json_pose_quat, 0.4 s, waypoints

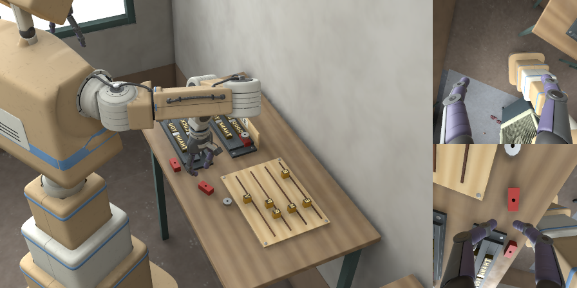R 289 -307 49, 0 0 -100, -98 18 0, 28, tips 0 -22 146, 0 22 147. L 347 299 276, 0 0 -100, 0 -100 0, 126, tips 0 75 146, 0 -74 147. Base. Camera -629 -1043 1239, 59 44 -68, 59 -81 0
{"right": {"position": [0.289, -0.307, 0.049], "rotation": [0.001, -0.640, 0.768, -0.002], "gripper": 0.028, "thumb": [0.000, -0.022, 0.146], "index": [0.000, 0.022, 0.147]}, "left": {"position": [0.347, 0.299, 0.276], "rotation": [0.001, 1.000, 0.000, -0.001], "gripper": 0.126, "thumb": [0.000, 0.075, 0.146], "index": [0.000, -0.074, 0.147]}, "base": [0.000, 0.000, 0.000]}

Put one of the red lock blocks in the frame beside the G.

{"right": {"position": [0.267, -0.344, 0.035], "rotation": [-0.003, -0.659, 0.752, -0.001], "index": [0.000, 0.021, 0.146]}, "left": {"position": [0.346, 0.298, 0.276], "rotation": [0.000, 1.000, 0.001, 0.000]}}
